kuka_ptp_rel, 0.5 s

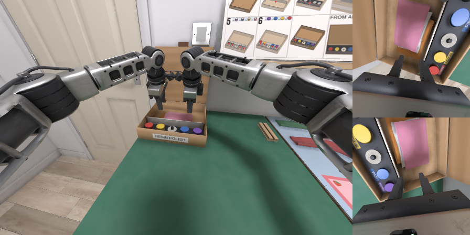R joints 101 5 -90 54 84 -89 -33, 601 -35 120, 28 -5 -96, 95 -14 28, 40. L joints 98 15 -85 58 83 -86 -56, 620 97 121, 29 -4 -96, -95 14 -29, 40. Torso joints 273. Base. Head 3 33. Camera 129 5 367, 84 4 -55, 5 -100 0

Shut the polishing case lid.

R: PTP_REL {A1 0.56, A2 0.41, A3 0.40, A4 0.98, A5 0.17, A6 -0.74, A7 0.49}
L: PTP_REL {A1 0.55, A2 0.51, A3 0.37, A4 0.97, A5 0.18, A6 -0.78, A7 0.41}
